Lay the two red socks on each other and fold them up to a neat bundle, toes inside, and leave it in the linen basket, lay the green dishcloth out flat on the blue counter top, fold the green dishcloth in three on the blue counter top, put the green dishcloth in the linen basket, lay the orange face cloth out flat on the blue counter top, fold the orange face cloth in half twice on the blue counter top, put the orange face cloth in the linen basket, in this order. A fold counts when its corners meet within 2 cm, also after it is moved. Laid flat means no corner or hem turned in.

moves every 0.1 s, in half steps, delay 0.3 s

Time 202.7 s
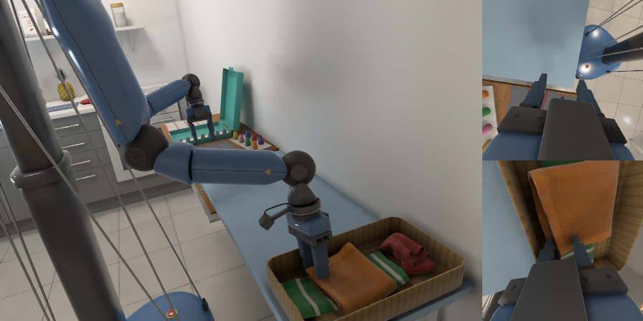C523 R526626383511596476540473412039e442552404 L452600542515591460406500466060e389554507

R503498493482500491490
R505498491480500491490
R503500491483500493490
R503502493487500494490
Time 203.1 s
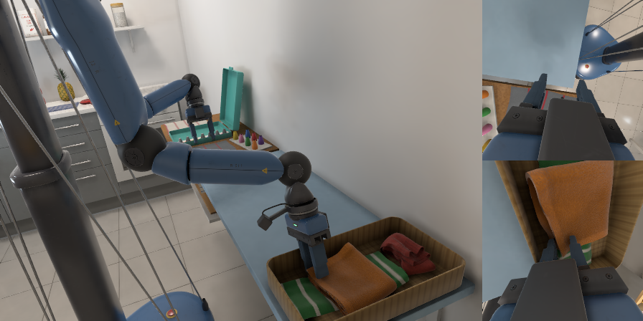C523 R527626382515593467538463415029e440552405 L452600542515591460406500466060e389554507

R503502493493500497491
R503504491498500500492
R503504491502500502495
R503504493507500503500
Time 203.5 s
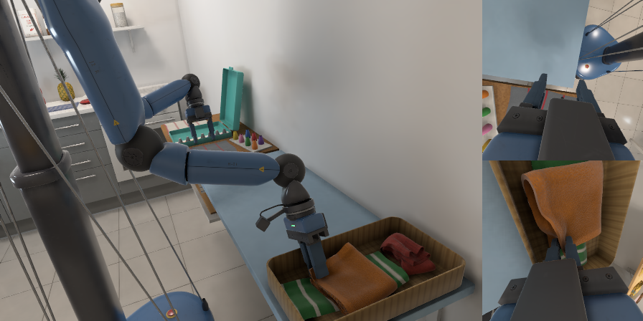C523 R527627381519589458536453419010e439553405 L452600542515591460406500466060e389554507

hold
R500500498
hold
hold
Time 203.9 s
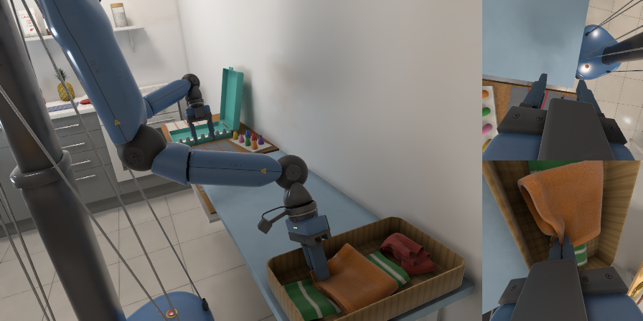C523 R528627379518590460537456418007e440552405 L452600542515591460406500466060e389554507

hold
R498500502500500500509
R499500504500500500516
R497496505
R497492507498500498500
R497492507
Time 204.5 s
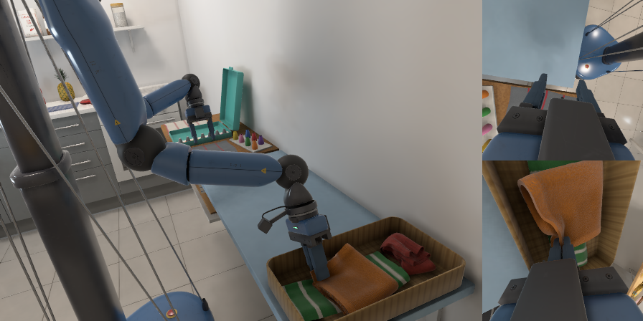C523 R528627380518590460537456418007e440552405 L452600542515591460406500466060e389554507

R497494507
R499494504
hold
hold
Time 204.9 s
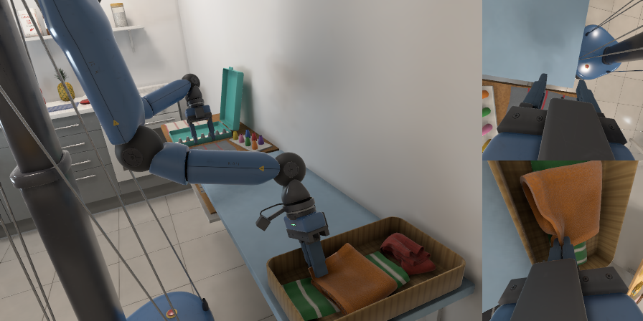C523 R527625381519589459536455419008e438553405 L452600542515591460406500466060e389554507

hold
hold
R500504500
R500508500502500502509
R498508502513500506500
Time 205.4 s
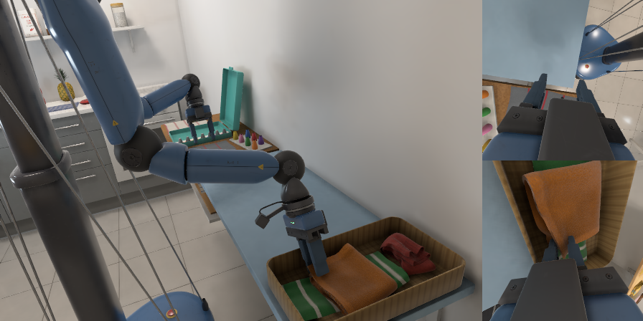C523 R527625381519589459536455419023e438553405 L452600542515591460406500466060e389554507

R498506502524500512516
R499504504529500514500
R497502507528500512500
R495502507524500510500
